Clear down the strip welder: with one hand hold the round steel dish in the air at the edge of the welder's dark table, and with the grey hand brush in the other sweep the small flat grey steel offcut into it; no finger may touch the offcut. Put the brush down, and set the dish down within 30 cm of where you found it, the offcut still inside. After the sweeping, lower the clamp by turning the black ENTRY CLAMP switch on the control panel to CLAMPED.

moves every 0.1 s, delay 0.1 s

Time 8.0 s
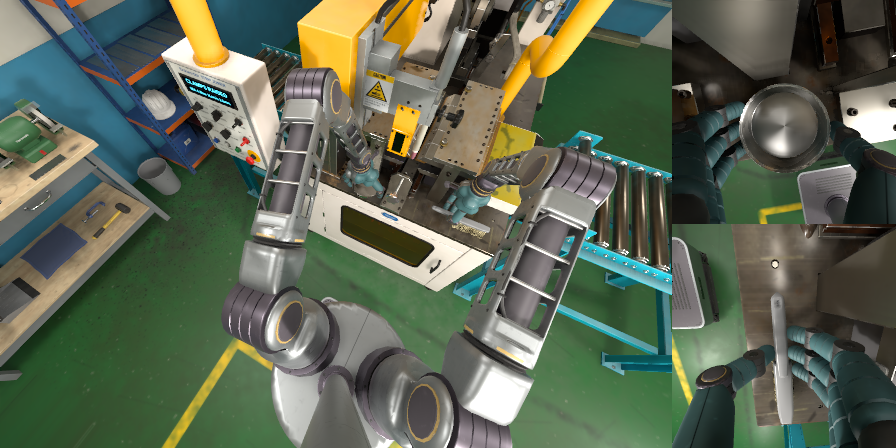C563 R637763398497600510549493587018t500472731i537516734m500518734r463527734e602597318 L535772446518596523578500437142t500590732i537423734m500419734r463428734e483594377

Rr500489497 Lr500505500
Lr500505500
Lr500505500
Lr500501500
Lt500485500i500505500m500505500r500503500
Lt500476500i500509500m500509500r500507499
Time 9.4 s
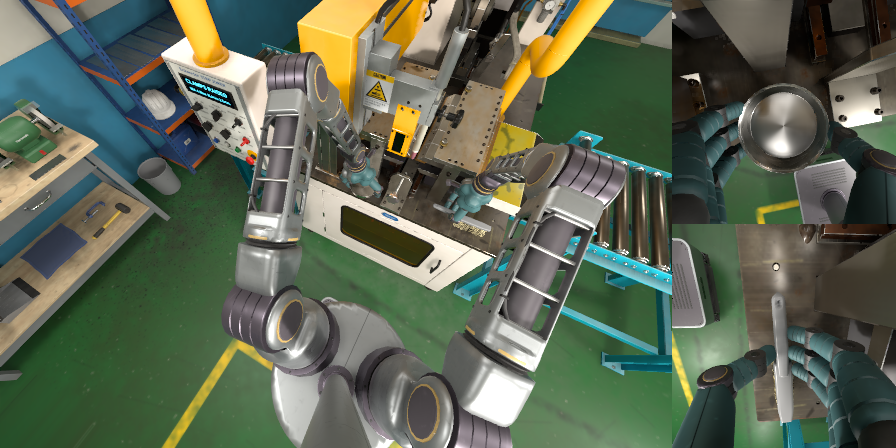C563 R637759398497599510548493587016t500473731i537516734m500518734r463527735e603593317 L531763438523595522577496437137t500585731i537423734m500419734r463433734e474584375

R501492486499488500500 L480500450498501496500
R502496484499486500500 L481502449498501497500
R503498483500485500500 L489505447498501498500
R502498482500485500500 L503506448498501498500e520499497
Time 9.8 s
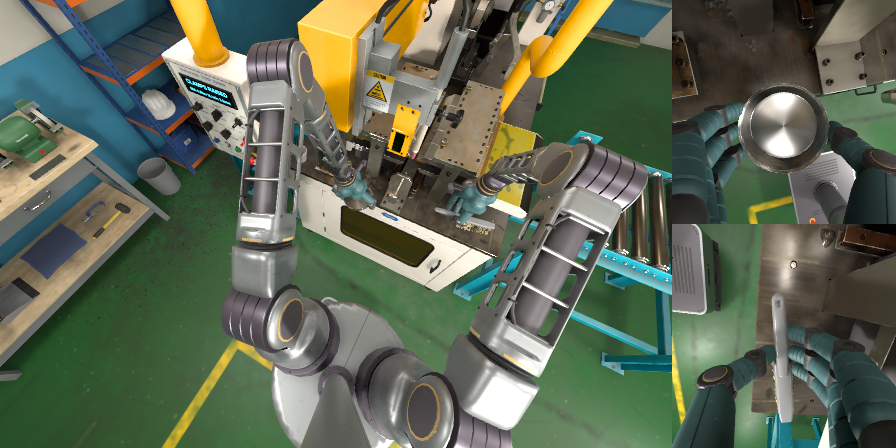C563 R638756393496600509533493594016t500473731i537516734m500518734r463527735e606590313 L522763419528594520577491436137t500585731i537423734m500419734r463433734e468577372

R502497482499485500500 L519507450499501498500e538503496
R502497482499485500500t500519493r500488496 L533508457
R503497483500485501500 L542508464500500500500
R502498482499485501500 L547507469500500500500
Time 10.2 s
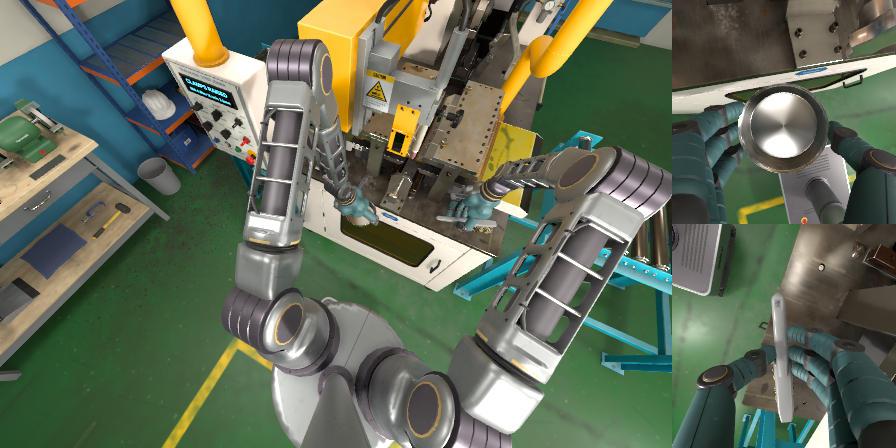C563 R638755386494600508511493599016t500473731i537516734m500518734r463527735e611588309 L527767400532593520576488436137t500585731i537423734m500419734r463433734e481576370

R502498482499485500500 L547507471501500500500
R501497483500484500500 L547506473501501499500e555512483
R501497482500484500500 L547506473501501499500e553512481
R501497483500485500500 L547506473501500499500
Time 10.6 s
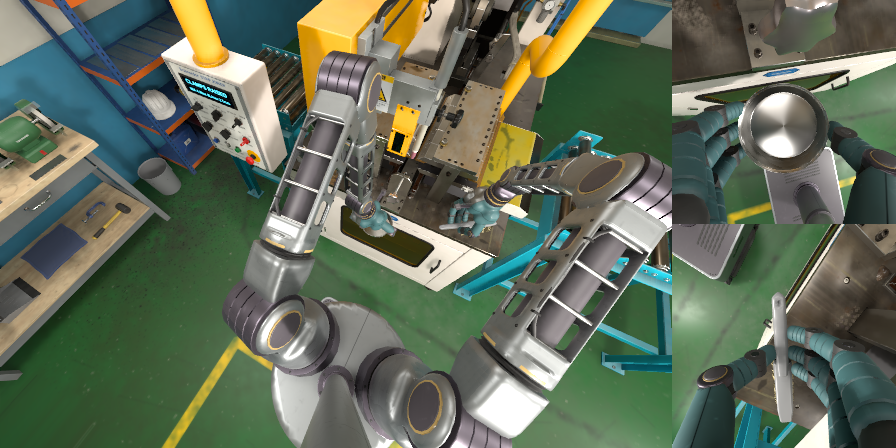C563 R638756379491599505488493599016t500473731i537516734m500518734r463526735e616586304 L547771388533592521576488436137t500585731i537423734m500419734r463433734e505580363

R501497483500485500500 L547506472502500499500
R500497483499485500500 L546507472502501498500
R501497483499485500500 L546506473502501498500e544514473
R500497484500485500500 L546506474
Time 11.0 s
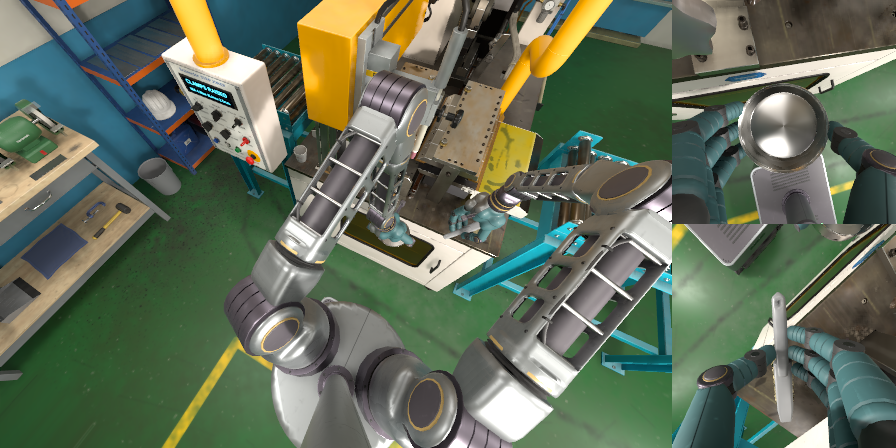C563 R639756372489599503466493594016t500473731i537516734m500518734r463526735e620585299 L566774377534591523575488435137t500585731i537423734m500419734r463433734e524584354

R500497482500485500500 L546506473502500499500
R501496483500485499500 L546506473502500498500
R500497483500485499500 L543506473502501498500e536516468
R499498484499485500500 L541506475502501498500e533516468
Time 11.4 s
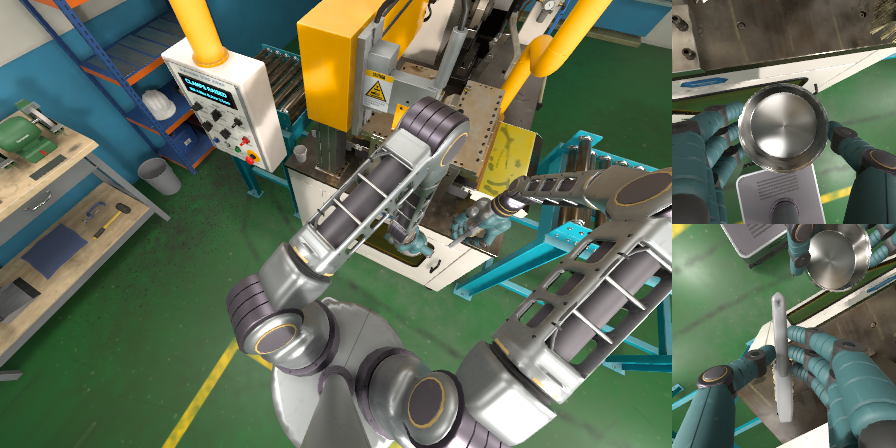C563 R639755365489599501446493584016t500473731i537516734m500518734r463526735e623584295 L586778366535590525575489435137t500585731i537423734m500419734r463433734e541589340

R500498485499486500500 L537507476502500498500e530516469
R500498488500488500500 L533508477502500498500e526518472
R500499492500490500500 L528509479e522517475
R501501497500494500500 L523510480502501498500e520519477
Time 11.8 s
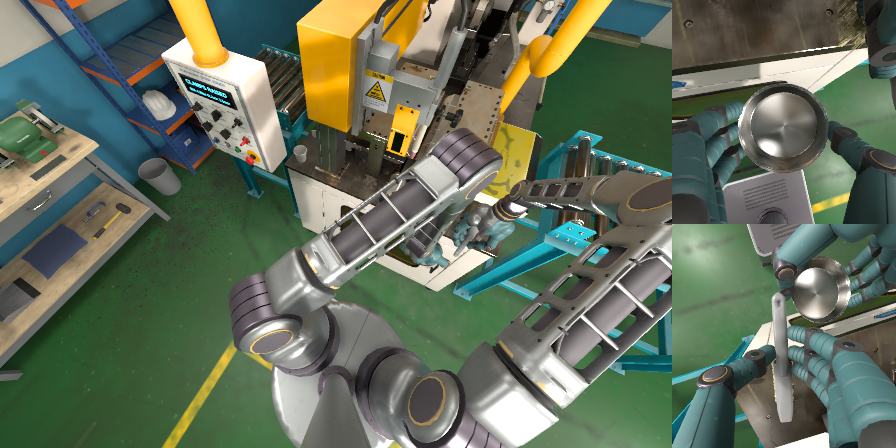C563 R639756359488599498430493571016t500473731i537516734m500518734r463526735e625584292 L602782357537589527575489435137t500585731i537423734m500419734r463433734e554595326

R502502501500497499500 L517509483502500498500
R501501502 L511506488502500498500
R500499502 L506502493
R499498501501500499500
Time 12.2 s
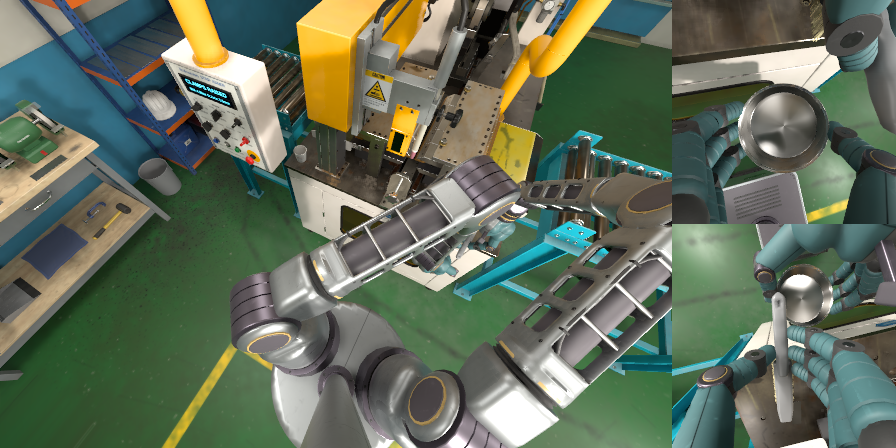C563 R640757359488599497425493566016t500473731i537516734m500518734r463526735e626585293 L611787350538588530575489435137t500585731i537423734m500419734r463433734e561600316

hold
hold
L499497500
R499497499
